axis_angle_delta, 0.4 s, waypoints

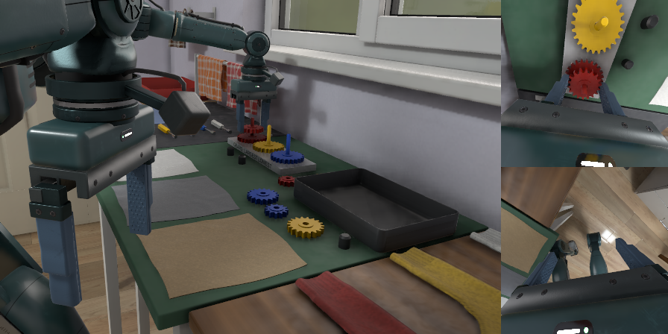R 334 -113 130, 0 0 -100, 0 -100 0, 110. L 277 688 58, 0 0 -100, -77 -64 0, 57. Base. Camera 530 -422 327, -21 92 -32, 97 23 3

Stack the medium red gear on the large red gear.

left position: 0.0 0.0 -1.1; gripper: 4.5
